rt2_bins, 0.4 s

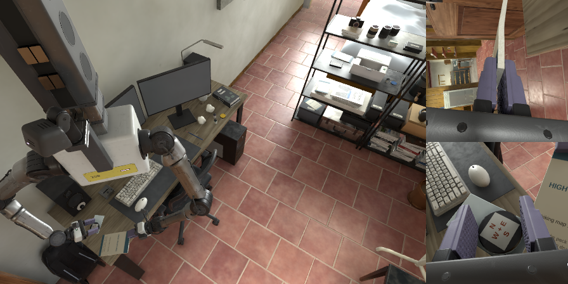R 113 -233 962, -29 87 -39, 95 31 0, 48. L 189 -57 908, -1 -96 -29, 4 29 -96, 7. Base. Camera 710 296 2317, -58 14 -80, 24 97 -1

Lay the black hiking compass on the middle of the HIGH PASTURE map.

0 128 128 127 128 128 128 140 70 87 109 138 133 87 255 128 128 128
